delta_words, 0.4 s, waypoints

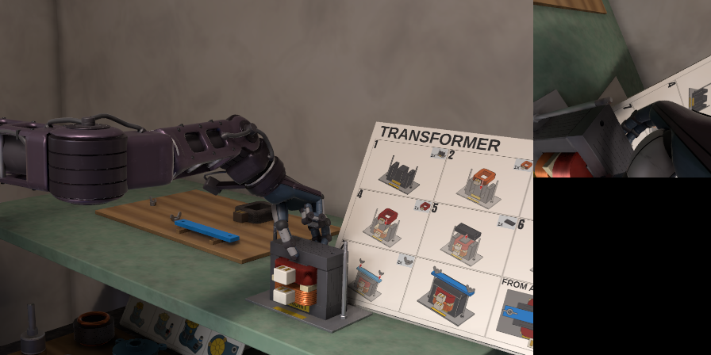R 64 358 1123, 30 91 -29, 70 0 72, 44, tips 13 11 105, 19 68 105, 5 68 105, -9 36 47, -18 35 42. Base. Camera 454, 0 22 98, 100 -1 0

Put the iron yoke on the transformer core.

R down 1 near 1 tipaway 0 close 6t500499500i500501500m500501500r501499500l501499501
